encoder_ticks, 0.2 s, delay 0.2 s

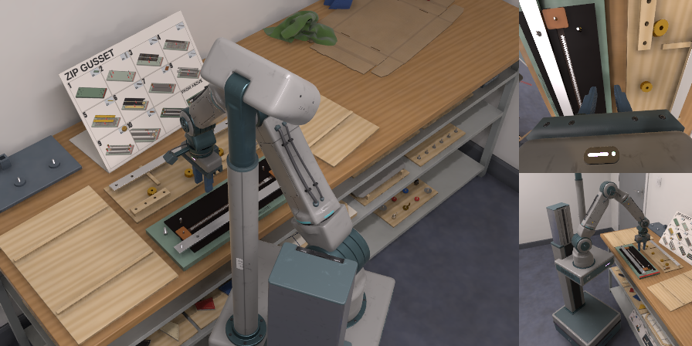R joints -71 29 -13 113 9 39 82, 289 404 69, 1 0 -100, 48 88 0, 32. Torso joints 473. Base. Camera -816 -141 1379, 65 23 -72, 34 -94 0
1243,2375,1905,3329,2151,2496,2975,32,473,0,0,2048

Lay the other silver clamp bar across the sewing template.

1265,2525,1912,3042,2158,2629,2994,32,473,0,0,2048
